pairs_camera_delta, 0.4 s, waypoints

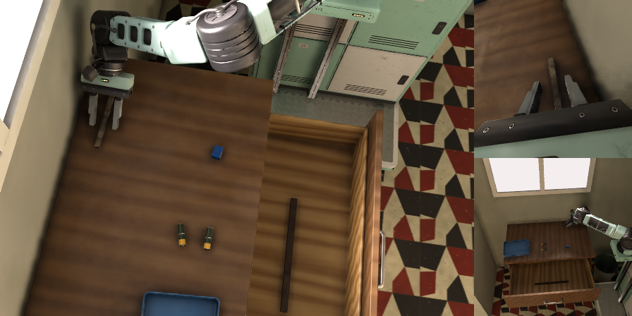R -314 -86 1297, -17 92 37, -98 -18 -1, 44. Camera 1946, 8 -38 -92

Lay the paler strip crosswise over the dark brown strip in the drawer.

position x=-1 y=+0 z=+0 grip=-40
